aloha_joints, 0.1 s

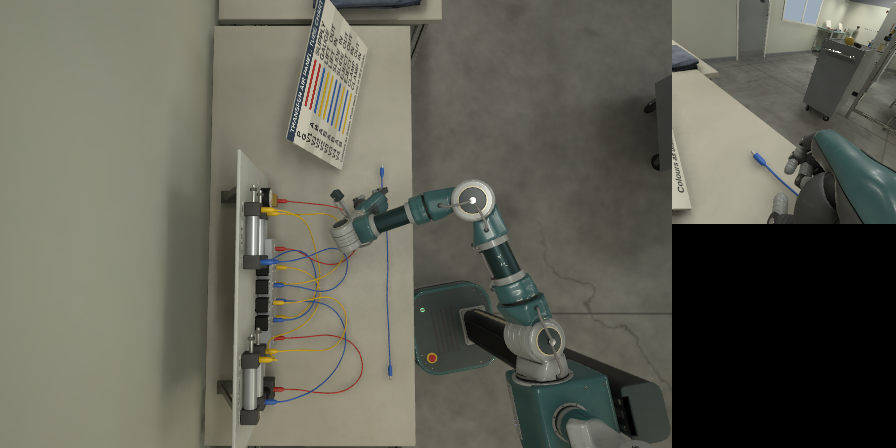R joints 101 81 -120 90 -112 110 3, 344 -597 98, 4 -42 -91, -97 -22 6, 12, tips 17 28 107, 17 66 108, 6 44 74, -10 40 66, -21 39 60. Torso joints 719. Camera 467 -437 1320, -1 -7 -100, -98 18 0
[1.760, 1.410, -2.101, 1.562, -1.956, 1.926, 0.053, 0.13, 0.017, 0.028, 0.107, 0.017, 0.066, 0.108, 0.006, 0.044, 0.074, -0.010, 0.040, 0.066, -0.021, 0.039, 0.060, 0.719]

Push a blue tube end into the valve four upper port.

[1.715, 1.433, -2.099, 1.439, -1.902, 1.877, 0.079, 0.13, 0.017, 0.028, 0.107, 0.017, 0.066, 0.108, 0.006, 0.044, 0.074, -0.010, 0.040, 0.066, -0.021, 0.039, 0.060, 0.719]
